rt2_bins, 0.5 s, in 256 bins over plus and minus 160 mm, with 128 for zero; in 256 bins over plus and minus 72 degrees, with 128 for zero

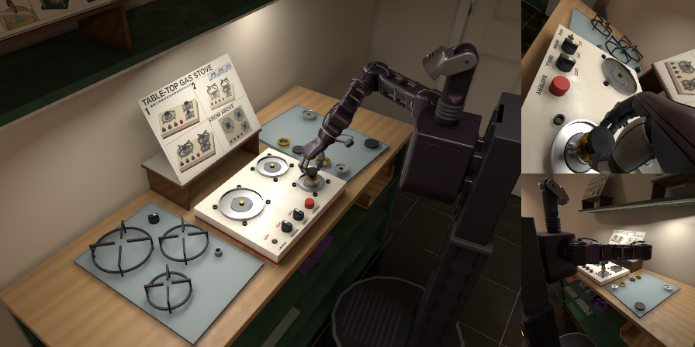R 414 -1 912, 0 0 -100, 65 76 0, 32, tips 12 16 104, 20 61 106, 5 61 106, -8 35 47, -18 35 43. Base. Camera 34 1134 1873, 35 -69 -64, -89 -45 0

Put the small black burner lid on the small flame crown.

0 128 128 118 128 128 128 199 128 128 128 128 128 128 128 128 128 128 128 128 128 128 128 128 128 128
